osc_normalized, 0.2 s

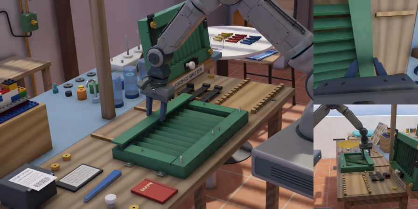R 606 157 850, 14 3 -99, 97 17 15, 44. Base. Camera -575 1304 1608, 66 -64 -40, -72 -69 -6

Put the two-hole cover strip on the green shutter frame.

[0.000, 0.001, -0.064, 0.000, 0.000, 0.000, 0.37, 0.000, 0.000, 0.000]
